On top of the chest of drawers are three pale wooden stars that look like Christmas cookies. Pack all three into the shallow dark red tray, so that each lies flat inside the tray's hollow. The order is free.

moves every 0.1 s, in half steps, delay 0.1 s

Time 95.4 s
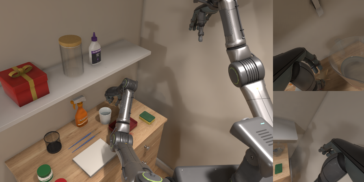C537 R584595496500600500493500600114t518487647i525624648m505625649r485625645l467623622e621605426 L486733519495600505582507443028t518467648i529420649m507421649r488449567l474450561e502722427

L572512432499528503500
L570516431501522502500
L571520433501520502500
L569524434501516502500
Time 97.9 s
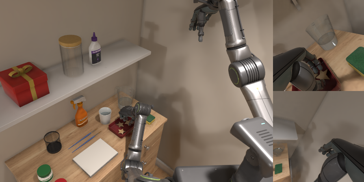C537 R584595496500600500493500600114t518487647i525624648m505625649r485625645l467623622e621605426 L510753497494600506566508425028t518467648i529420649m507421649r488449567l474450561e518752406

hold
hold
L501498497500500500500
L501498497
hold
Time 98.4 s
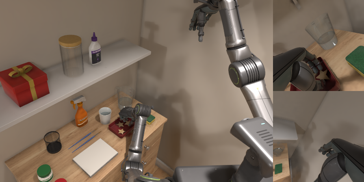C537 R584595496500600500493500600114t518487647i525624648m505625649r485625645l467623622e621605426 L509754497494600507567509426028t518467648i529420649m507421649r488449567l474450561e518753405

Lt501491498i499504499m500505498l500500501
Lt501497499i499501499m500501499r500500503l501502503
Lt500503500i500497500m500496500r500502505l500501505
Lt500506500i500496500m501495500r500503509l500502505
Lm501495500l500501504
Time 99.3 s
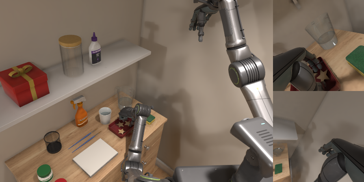C537 R584595496500600500493500600114t518487647i525624648m505625649r485625645l467623622e621605426 L509754497494600507567509426039t518473648i528416649m507416649r488452578l474453568e518753405

L503448498502500503500l500500502
L509422492505500504500
L520400482509500506500
L538394466511500510500
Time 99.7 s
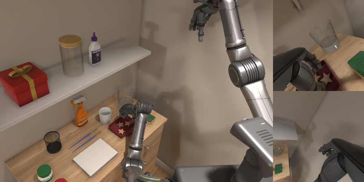C537 R584595496500600500493500600114t518487647i525624648m505625649r485625645l467623622e621605426 L510745497493599508566511426039t518473648i528416649m507416649r488452579l474453570e518750408

L557402449512498511500
L573424436510498512500
L581452431510498512500
L578474433508500509500
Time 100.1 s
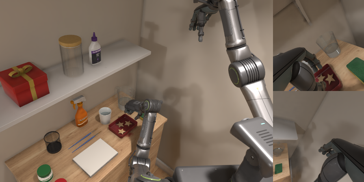C537 R584595495500600500493500600114t518487647i525624648m505625649r485625645l467623622e621605426 L518730489487598515566520428039t518473648i528416649m507416649r488452579l474453571e528749410

L566492443507500507500
L545500459
L525502476
L511502488499498503500
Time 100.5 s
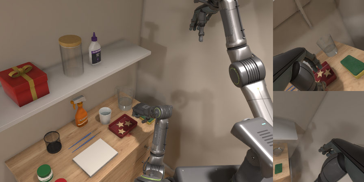C537 R585595495500600500493500600114t518487647i525624648m505625649r485625645l467623622e621605426 L528728481484597520565526428039t518473648i528416649m507416649r488452579l474453571e547752404

hold
hold
L501498497500500500500
hold
hold
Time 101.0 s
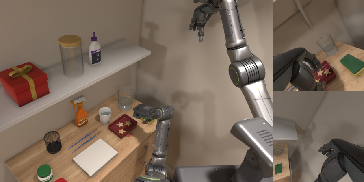C537 R584595496500600500493500600114t518487647i525624648m505625649r485625645l467623622e621605426 L529729480482597519565526429039t518473648i528416649m507416649r488452579l474453571e550752402

hold
hold
hold
hold
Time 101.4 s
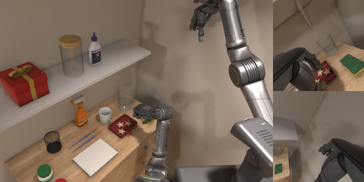C537 R584595496500600500493500600114t518487647i525624648m505625649r485625645l467623622e621605426 L528729480483597519565526429039t518473648i528416649m507416649r488452579l474453571e550752402

hold
hold
hold
hold
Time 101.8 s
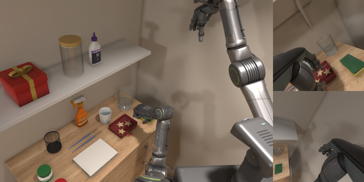C537 R584595496500600500493500600114t518487647i525624648m505625649r485625645l467623622e621605426 L528729480483597519565526429039t518473648i528416649m507416649r488452579l474453571e550752402

done
